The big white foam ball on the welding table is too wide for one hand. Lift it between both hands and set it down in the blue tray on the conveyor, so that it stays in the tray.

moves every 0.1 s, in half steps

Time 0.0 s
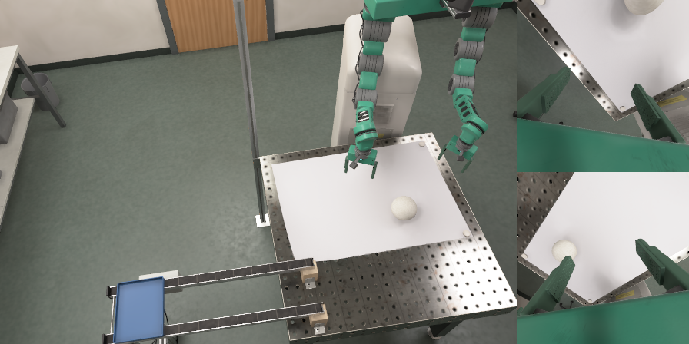C554 R582870511503600493406505534104e598845600 L693891534493600499423495563104e716852624

hold
B502496502
B508486506
B516472511
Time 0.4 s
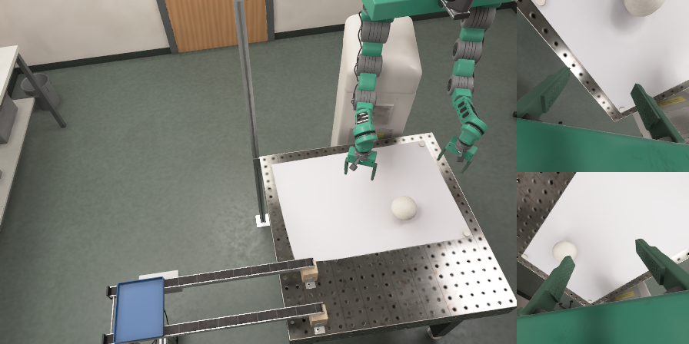C554 R581870508503600493406505533104e596845598 L691891533493600499422495562104e715853623

B523461516
B527454520
B529453521
B527455519
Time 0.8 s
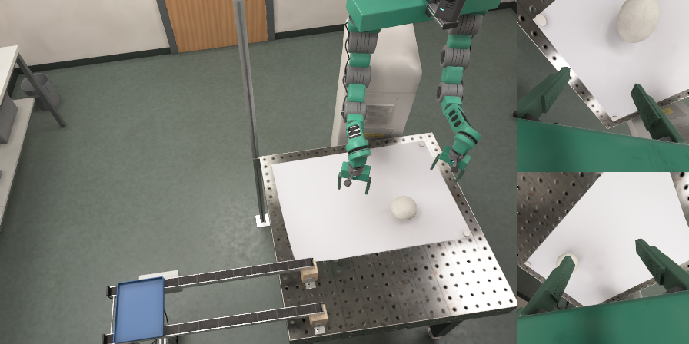C554 R571870488504600493404505528104e583845580 L680891519493600499418495558104e699853612

B523461516
B516472512
B508486506
hold
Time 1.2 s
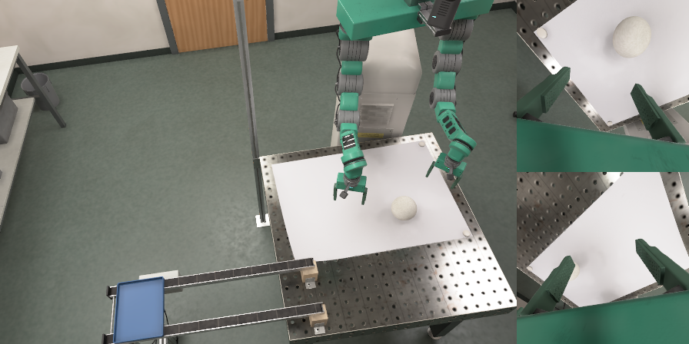C554 R567870477504600494403505525104e574845567 L675891512493600498417495555104e689852604

hold
hold
hold
hold
hold
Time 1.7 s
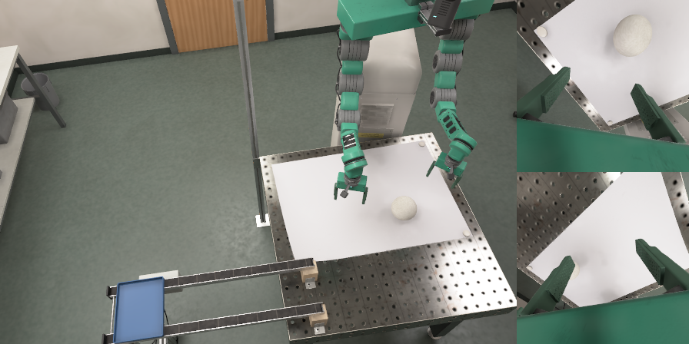C554 R567870478504600494403505525104e574845568 L675891512493600499417495555104e690852604

R505512497498496509460 L506508490495498495460
R508524492494494518460 L514516479489498488460
R516540488490490527460 L522526469482498482460
R517546484485488532500 L524530462477496479500
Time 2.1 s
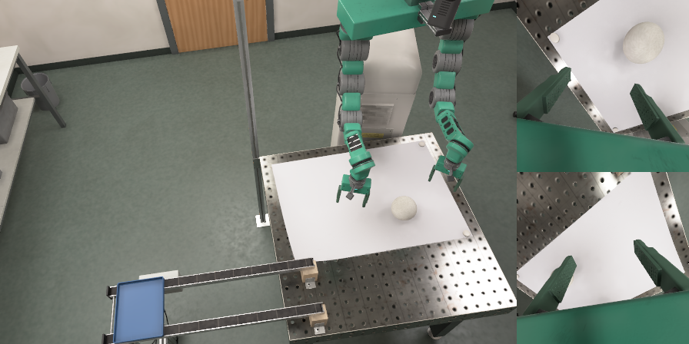C554 R569874476494599490402496521098e577848570 L678893509500600492416505554101e689853605

R518550482481488535462 L526532459472496477460
R520550481479488533500 L526530459472496477466
R520550481476486532500 L526532459470496478500
R522548481476484532500 L524532460471498480500
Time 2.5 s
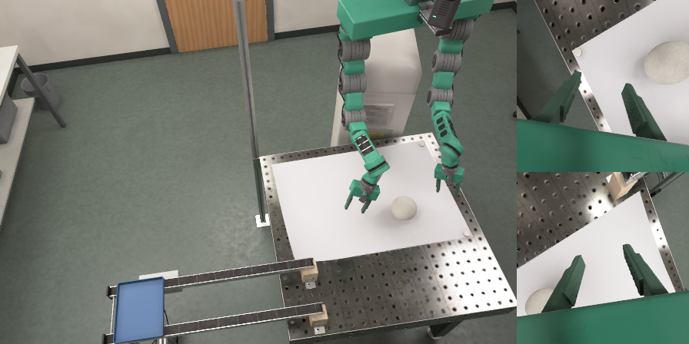C554 R573885472471592473404474514060e583854578 L683901499518594472417530548063e688856608

R522548481474484530500 L522532462469498480500
R525548482474484528500 L522528460469500480500
R523548485473482526500 L521528465467500483500
R525544484471482525500 L519528467468500485500
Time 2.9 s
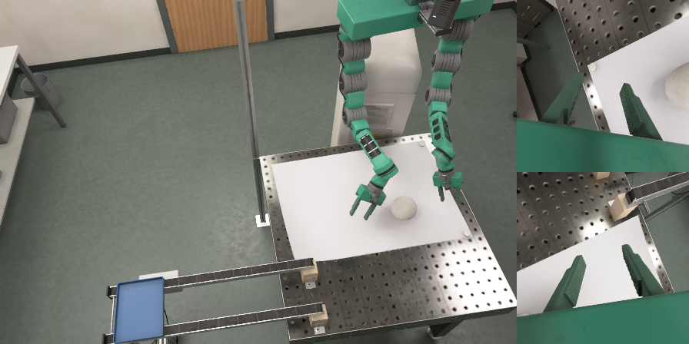C554 R577893469459580457409459509060e586859588 L687905493528585456422547541060e688858613

R526544486471480525500 L518528469468502485500
R526544488470478523500 L516526470468504485500
R525540490472476521500 L515524474466506487500
R525538492471476519500 L511522477466508487500
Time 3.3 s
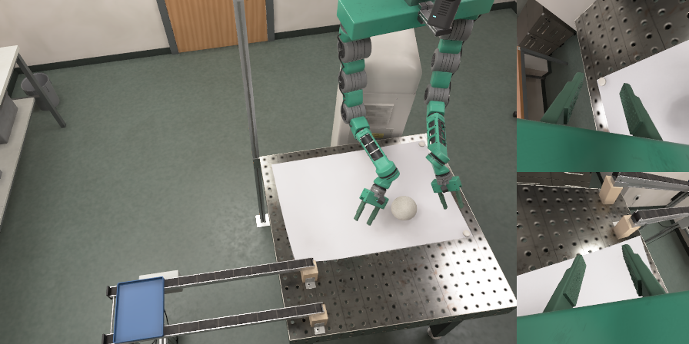C554 R583902466456561434416446506060e586863598 L691911486535569436428563529060e688861618

R528534496473472516500 L510522479467510489500
R530534497472470514500 L506520480467512491500
R531530499474468512500 L503518487468516493500
R531530503476466512500 L500516490470518492500
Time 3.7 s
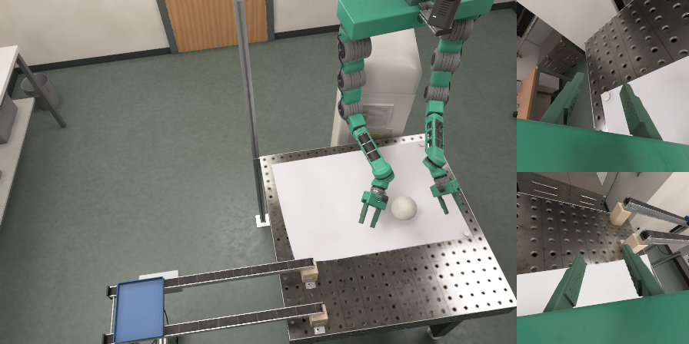C554 R589909465466544417421439500060e584865607 L692915482532551420435573520060e689863623

R532528507478464511500 L497514495470520494500
R533526511481464508500 L491512496473524498500
R536524513483462508500 L488512501477528499500
R536522516485460505500 L486510503480530500500
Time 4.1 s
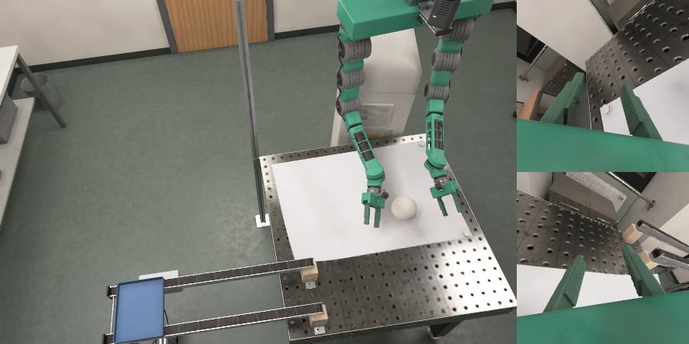C554 R596914468487531406426433488060e581866614 L690917482519536408439578518060e691864628

R537520520489460505500 L481508508484532502500
R540516522493460506500 L478510513488532503500
R538516524497460505500 L477506515493532504500
R538512522497460505500 L477502515495532503500
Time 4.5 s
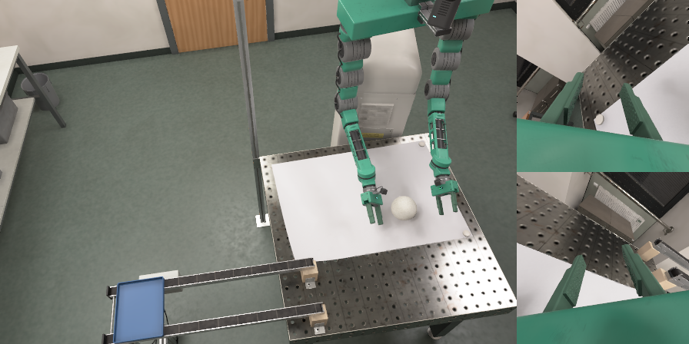C554 R604917472512527404434430472060e580867619 L686919484497529404442578525060e693865632

R536508525501460504500e498502509 L475502518498534502500e507490511
R537508529505460505500e499498515 L472502523504534501500e506484507
R538508533510460508500e499500513 L473500525511534502500
R536512535512462510500e500502508 L470502531515534501500
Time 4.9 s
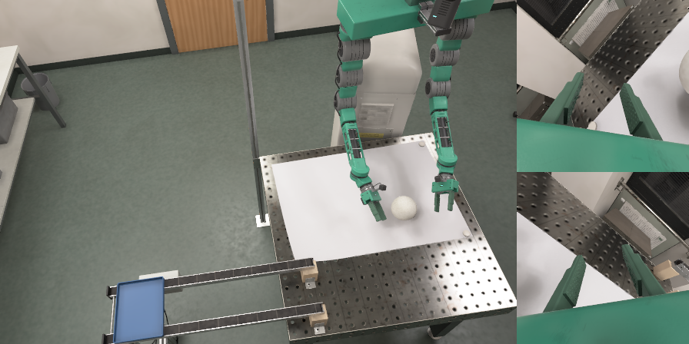C554 R611919477533530411445429456060e579866622 L681920487479530407448577537060e694864634

R535508537514462509500e501498504 L470500531518534498500
R535506535515462511500e502498502 L473502526520530498500
R530504534517464513500e502498498 L474502528521526495500
R529504539520466514500e501500494 L476504532525524494500
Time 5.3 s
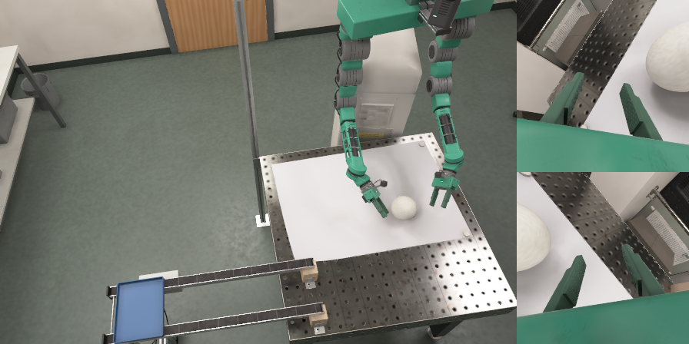C554 R618920485553544428467432435060e580866622 L675920495460545420461570559060e695860634

R526502541522468516500e501500494 L476502532527522492500
R523502540522470518500e500500490 L478500531527520492500
R524502542525472519500 L477502534528518490500
R524500544525472521500 L477502536530516487500
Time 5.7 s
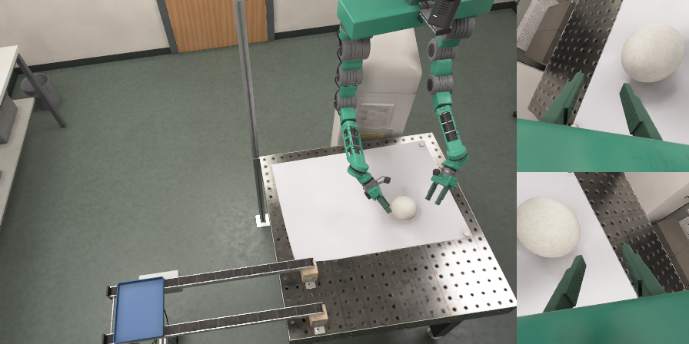C554 R623921494559561447490441420060e580866621 L670921502454562436474559576060e695858634

R522498542525474521500 L479500535530514487500
R520498543523474521500 L480500537529512485500
R517500537520478518500 L484500530524510488500
R512498526516484515500 L488500521518508490500
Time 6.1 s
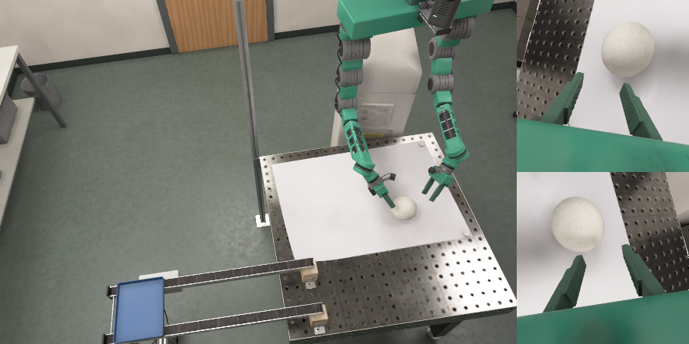C554 R626921502556576467510453412060e580866617 L667921508456576452485546587060e695855632

R507498515 L494500511
Re501494494
Re499494496
hold
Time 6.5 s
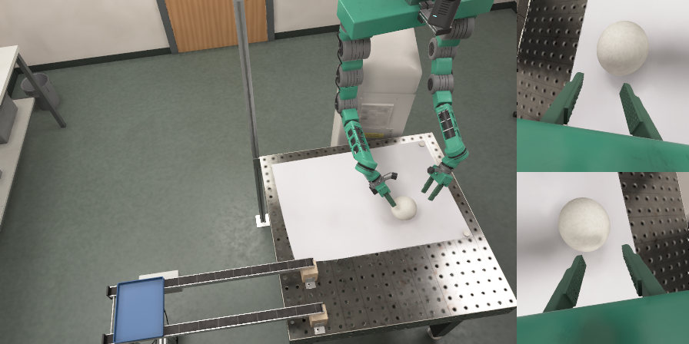C554 R627921503555578470513456411060e580866616 L666921509456578455486544589060e694855631

Re501496496 L500500500
Re501494496
Re499492496
Re499494496
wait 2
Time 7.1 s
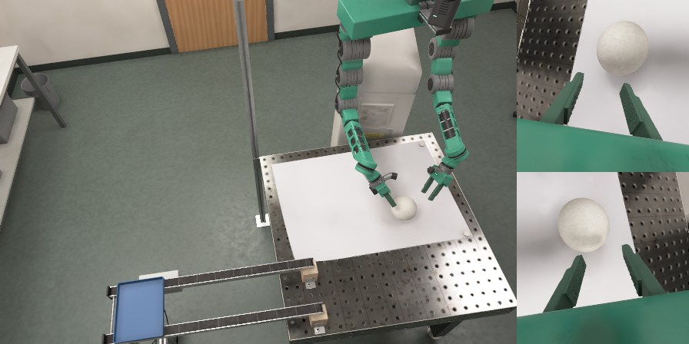C554 R627921503556577470513456411060e580866616 L666921509456578455486544589060e694855631

R500516498 L500518498
R499536494500500502500 L499536494
R498560492 L496560491
R499572488 L493572487
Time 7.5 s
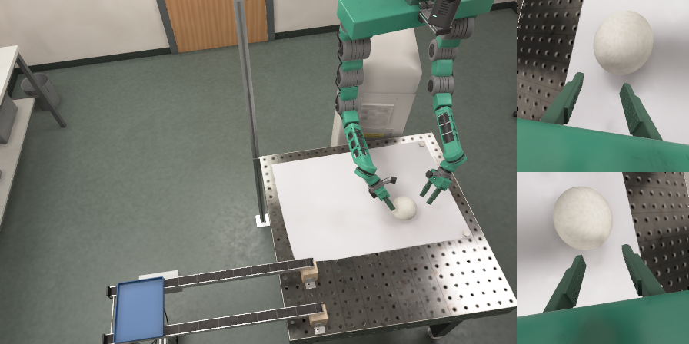C554 R627927502555578470514456411060e580866614 L666927508456578455486544589060e694855629

R502582491 L489582488
R507580492500500500500 L486580491500498500500
R514566499 L480566492
R521548502 L476548493
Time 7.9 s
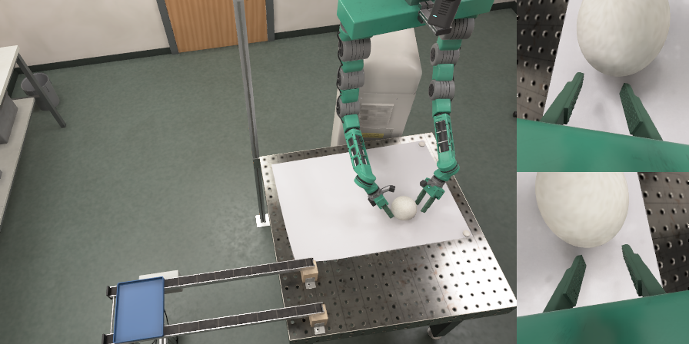C554 R628944501555578470514456411060e581865609 L662944506456578455486544589060e694856622

R521528503 L478528495
R517516502 L483514498
R510504500 L492504500
L496500499
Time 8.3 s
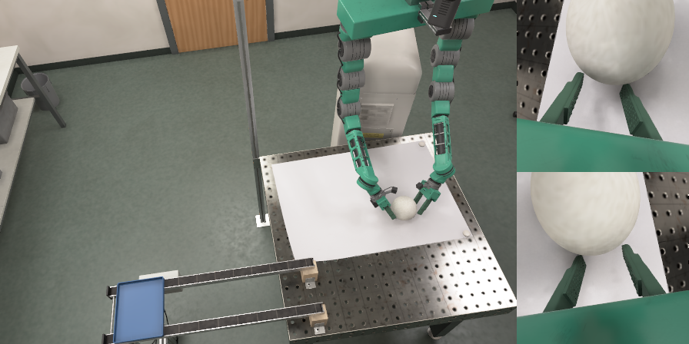C554 R631947501555578470514456411060e582865608 L660947505457578455486544589060e693856619

hold
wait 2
R500500502
R502500502 L496500501
R505500503 L494500499
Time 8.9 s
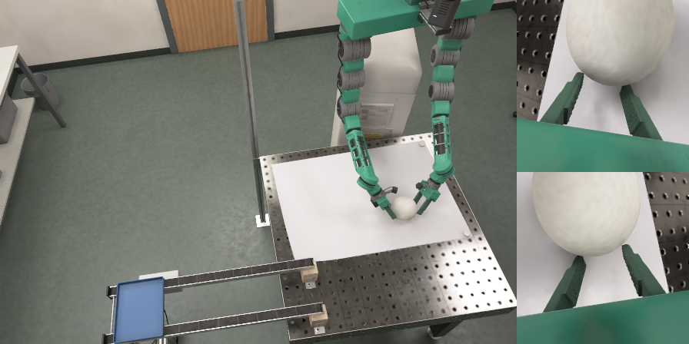C554 R632947501555578470514456411060e582865608 L659947505457578455486544589060e693856619

R506500501
R506494501 L496494499
R506484501500498500500 L496482499
R504466501 L493466497
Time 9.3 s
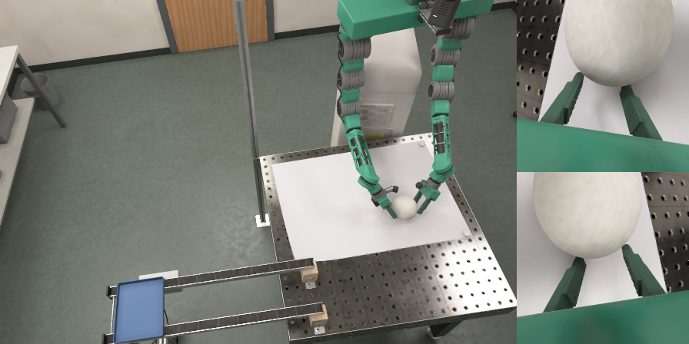C554 R632945501555578470514456411060e582865609 L659945505457578454485544589060e692856620

R506450499 L493448497
R506430499 L495428497
R508412498500496498500 L495408497498500500500
R508398498 L497396497
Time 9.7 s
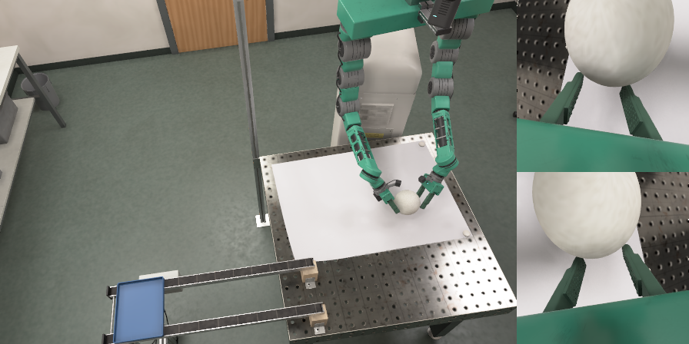C554 R632930501555578470515456412060e581866612 L659930505458578454485545588060e693855624

R510394498500496498500 L497392497498500500500
R512394497 L499392496
R511394495498496498500 L500392498498498500500
R511394495 L499392496
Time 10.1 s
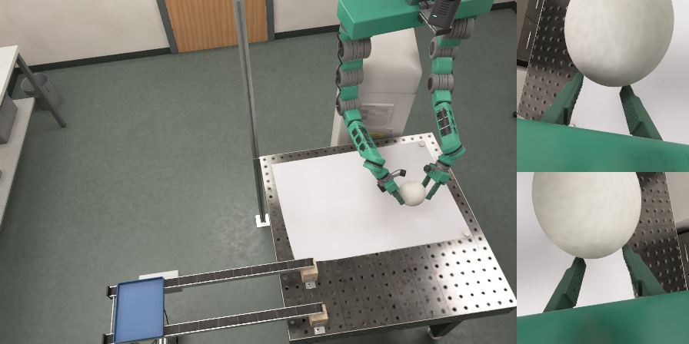C554 R634909500555578470515455412060e581865612 L660909505459578452484546587060e693853629

R514394497500496498500 L501394496
R515394495500496498500 L503394495498500502500
R517394494 L505394495
R520394496500496498500 L505392495
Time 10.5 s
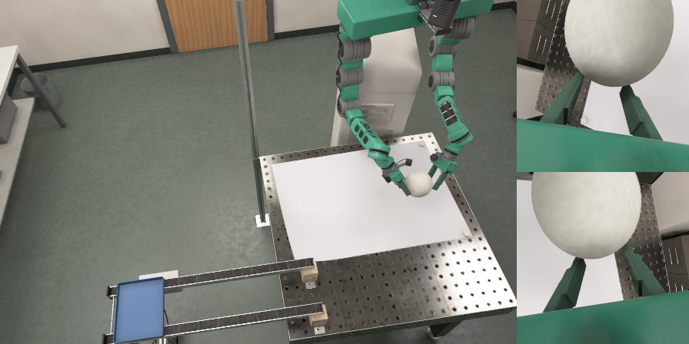C554 R635888499556577470516454413060e582864609 L662888504459577451483547587060e693850630

R521394493 L507392494498500500500
R523392493498496498500 L508392492
R525392492 L510394492
R527394492500496498495 L514396491498500502495
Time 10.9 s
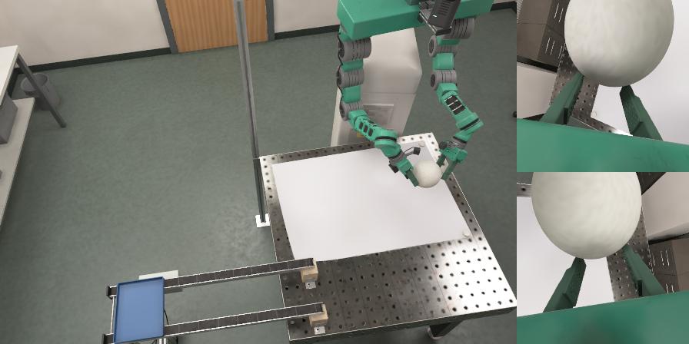C554 R639867498556577469517453413060e584862601 L665867503460577450482548586060e694845626

R526396490499496496500 L516396490
R528396490 L521396491
R530396489 L523396491498500500500
R534396486498496498500 L528396488
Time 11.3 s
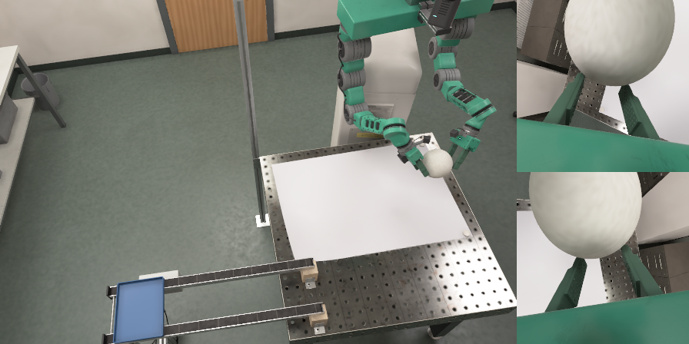C554 R643850496557576470518452414057e587856590 L669849501461576449482548586056e694839621

R534398486 L530400489498498500500
R535398484 L536400488
R537402483500498498500 L540400485
R537408482 L544408484
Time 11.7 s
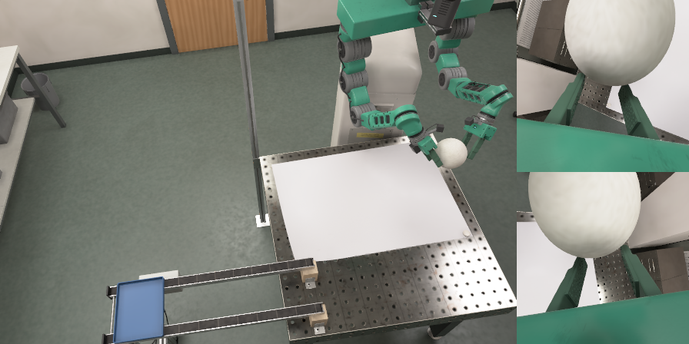C554 R650828492558576470519451415055e593847577 L677827498461576447481549585055e696831613

R533418482498498500500 L544420486498498500500
R493516504500500500500 L493516504500500500500
L473546508
hold
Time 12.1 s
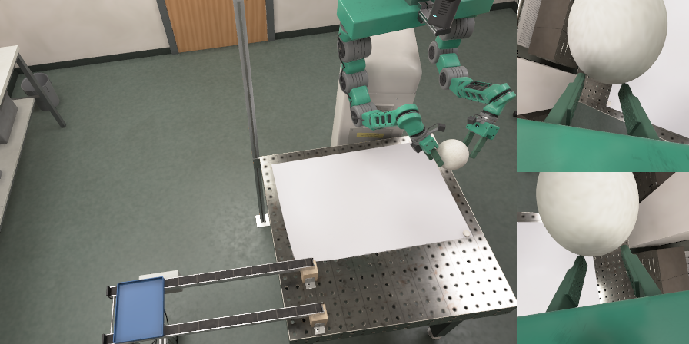C554 R649829493558576470520452415055e593845576 L677828499461576448481549585055e697829612

hold
hold
hold
hold
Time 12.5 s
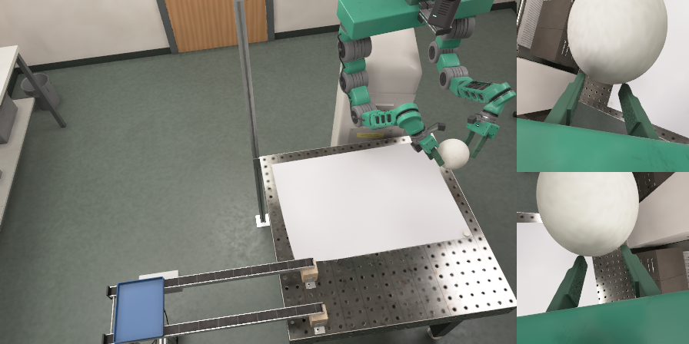C554 R650828492558576470520451415055e593845576 L678827499461576447481549585055e697829612

hold
R506498501 L498498498
R510490500 L500490498
R518478498 L505478495
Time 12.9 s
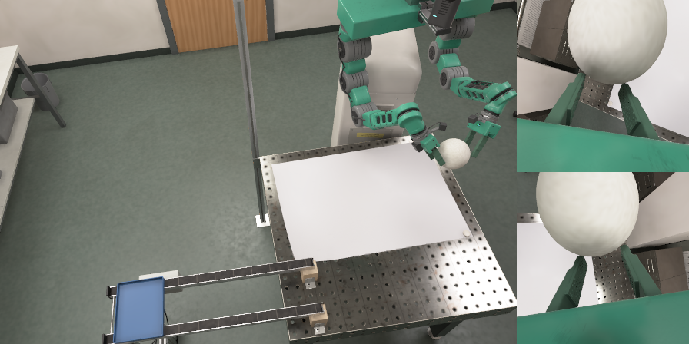C554 R651826492558576470520451415055e594845576 L679826498461576447481549585055e697828612

R526466496 L511466493498500500500
R530458495498498498500 L517460492
R530456495 L517458492498500502500
R524464497 L515466495498500502500
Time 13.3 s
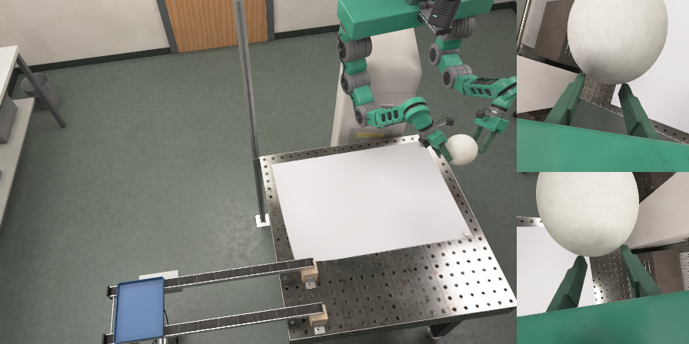C554 R655818490558576469520451415055e597840572 L683818497462576447481550585055e698824609

R518476498 L509476496
R510488500 L502486498
hold
R504498501
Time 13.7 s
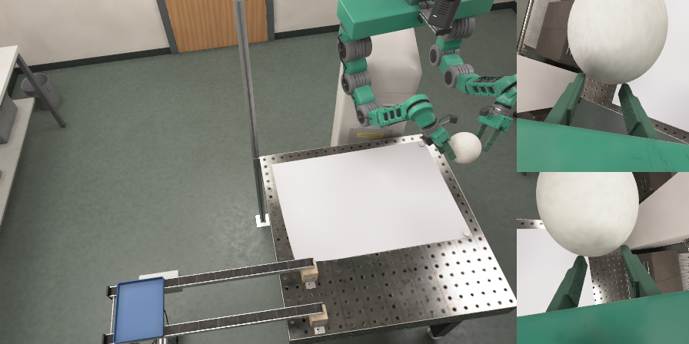C554 R657816490558576469520451415055e598837570 L684815497462575447481550584055e699822607

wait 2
R504500501
R504492501e500492500 L496490499e498492502
R504476501e500476500 L496474499e498476502
R504458501e500460500 L496456499e500462500
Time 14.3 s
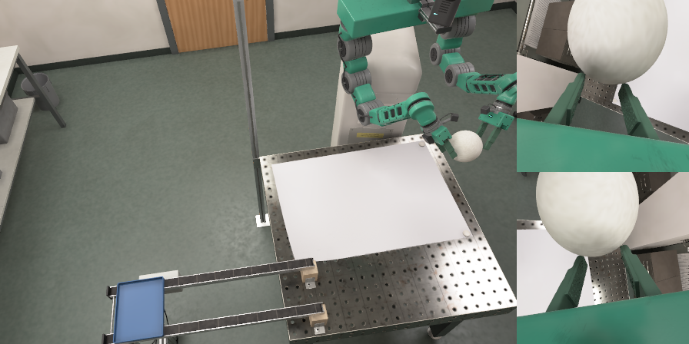C554 R657812490558576469520450416056e598835569 L684812497462575446481550584055e699820607

R504446501e502452498 L494446499e500452498
R502446502e502450498 L494446499e500452498
R502452502e500454500 L494452499e498454500
R502456502e500456502 L494456499e498456502
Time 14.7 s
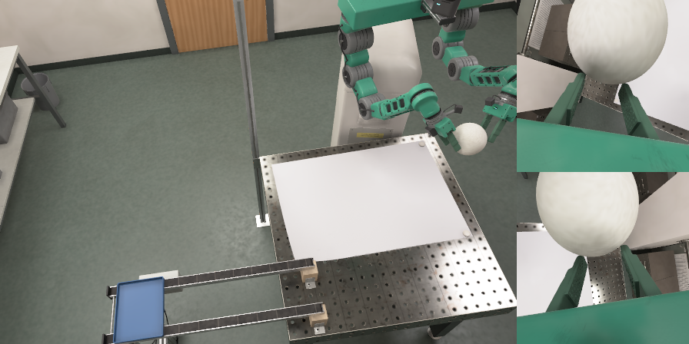C554 R657802490558576469520450416056e598825569 L684801497462575446481550584055e699810607

R504458501e498458502 L496458499e498456502
R504468501e497464507 L496468499e499464504
R504484501e497480507 L496484499e499478504
L494498501
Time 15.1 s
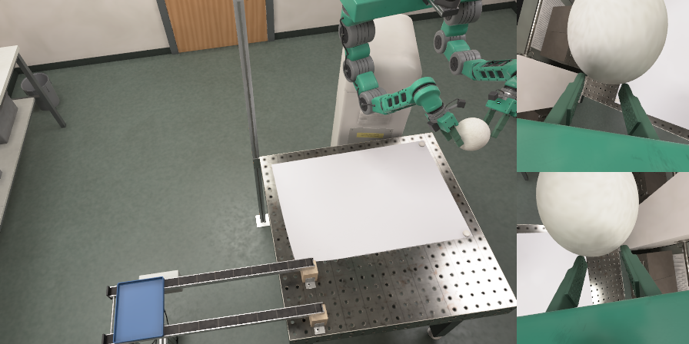C554 R657796490558576469520450416056e598818570 L684796497462575446481550584055e699803607

hold
hold
hold
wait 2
B499499499
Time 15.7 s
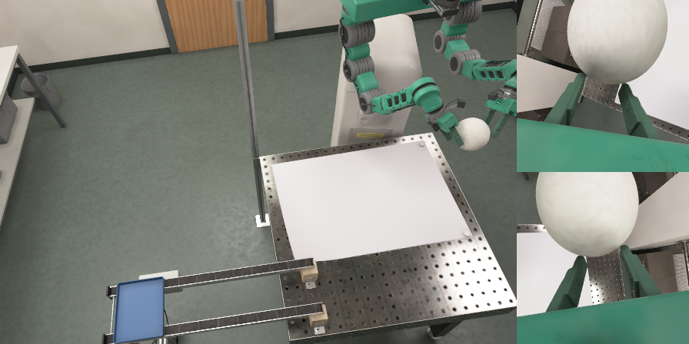C554 R657796490558576470520450416056e598818569 L684796497462575446480550584055e699803607

B497498498
R502502502 B496497498
B495497497
B494496497
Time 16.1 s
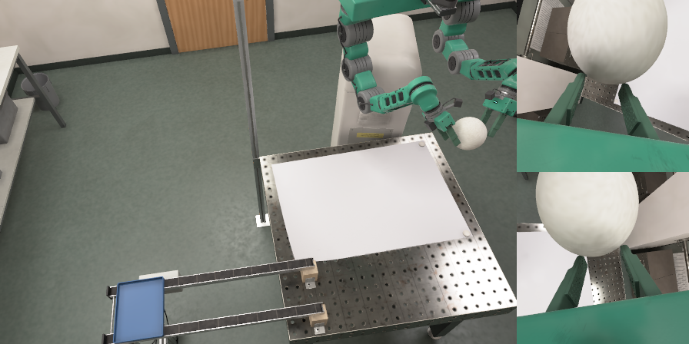C554 R654796491558576469520450415056e596818571 L682796498461575447481550584055e698803608

B493495496
B493495495
B493494495
B492494495
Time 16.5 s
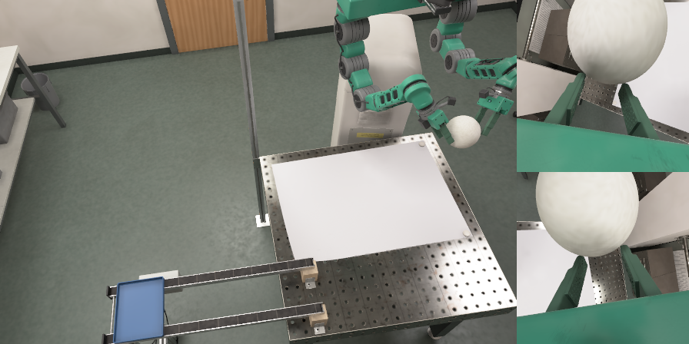C554 R649796494557576468519450415056e592818574 L676796500461575447482550585055e694803610

B492494495
B492495495
B492495496
B493495496
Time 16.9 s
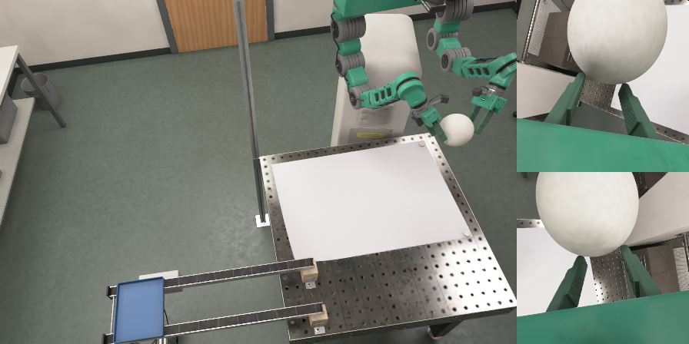C554 R644796496557576468517450415056e588818578 L672796502460575448483550585055e691803612

B494495496
B495496497
B496497498
B497498498
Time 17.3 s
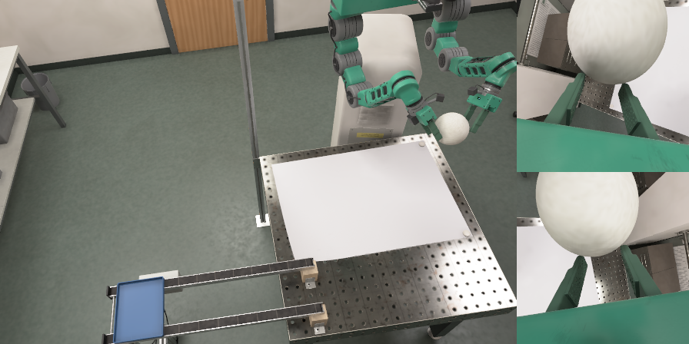C554 R640796498556576467517450415056e585818580 L668796504459575448484550585055e688803613

hold
hold
B499499499
B497498498
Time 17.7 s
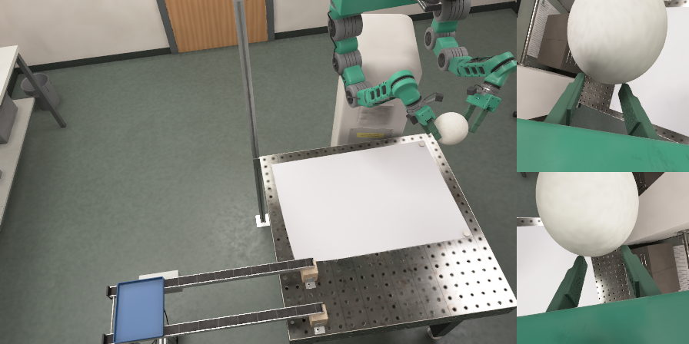C554 R640796498556576467516450415056e585818581 L668796504459575448484550585055e688803614

B496497498
B495497497
B494496496
B493495496
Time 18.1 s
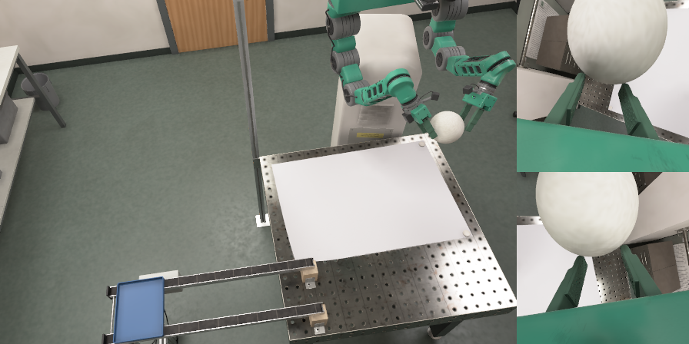C554 R636796500556576466515450414056e582818583 L664796506459575449485550585055e686803615

B493494496
B492494495
B492494495
B492495495
